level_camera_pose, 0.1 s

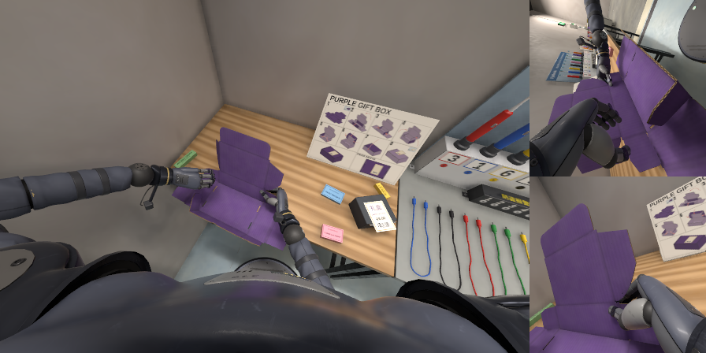R -6 665 327, -75 43 50, 47 -19 87, 0, tips 21 45 123, 20 56 127, 5 50 125, -12 50 119, -27 47 108. L -245 616 358, 20 77 61, -95 2 30, 44, tips 15 -18 124, 21 -76 126, 4 -77 125, -12 -77 122, -27 -79 109. Base. Head 5 59. Camera 723, 0 86 52, 100 0 0
R498666332425543550547481587000t500500500i500500500m500500500r500500500l500500500 L439654340520577561405502530044t500500500i500500500m500500500r500500500l500500500 B500500500 E500500

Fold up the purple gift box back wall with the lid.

R500666334425543550547481586000t499536477i499471486m500490494l500500501 L437652340512583554401515500044t500501500
